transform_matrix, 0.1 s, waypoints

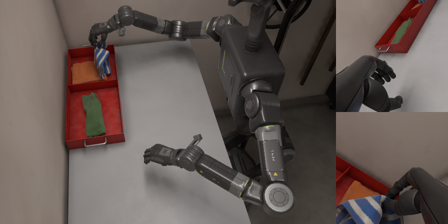R 625 -388 182, 33 -1 -94, 94 -3 33, 0, tips 14 37 125, 21 50 126, 9 52 126, -12 47 122, -28 49 109. L 403 243 94, 21 -15 -97, -76 60 -26, 40, tips 15 -19 124, 21 -74 125, 4 -74 126, -12 -75 122, -28 -77 109. Base. Camera 462 894 1234, -9 -61 -79, -99 15 0
right matrix: 0.036 0.942 0.334 0.625 0.999 -0.034 -0.012 -0.388 0.000 0.334 -0.942 0.182; gripper: 0.000; thumb: 0.014 0.037 0.125; index: 0.021 0.050 0.126; middle: 0.009 0.052 0.126; ring: -0.012 0.047 0.122; little: -0.028 0.049 0.109
left matrix: -0.615 -0.761 0.208 0.403 -0.788 0.596 -0.154 0.243 -0.006 -0.259 -0.966 0.094; gripper: 0.040; thumb: 0.015 -0.019 0.124; index: 0.021 -0.074 0.125; middle: 0.004 -0.074 0.126; ring: -0.012 -0.075 0.122; little: -0.028 -0.077 0.109
base: 0.000 0.000 0.000

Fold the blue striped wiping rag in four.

right matrix: 0.039 0.940 0.340 0.608 0.999 -0.037 -0.012 -0.367 0.001 0.340 -0.940 0.227; thumb: 0.021 0.082 0.100; index: 0.018 0.026 0.114; middle: 0.005 0.039 0.119; little: -0.028 0.050 0.109
left matrix: -0.616 -0.761 0.205 0.403 -0.788 0.596 -0.155 0.243 -0.005 -0.257 -0.967 0.094; index: 0.020 -0.075 0.125; middle: 0.004 -0.075 0.125
